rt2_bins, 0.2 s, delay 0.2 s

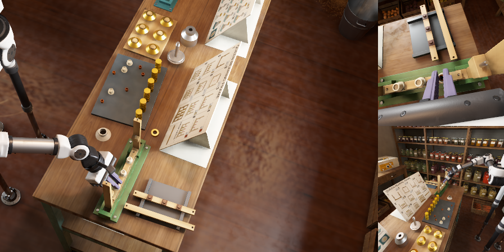R 755 -206 889, 58 -1 -82, -2 -100 0, 11. Base. Camera 1015 -739 2404, -6 49 -87, 94 32 12

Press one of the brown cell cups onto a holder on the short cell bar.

0 128 128 124 128 128 128 255 128 128 128
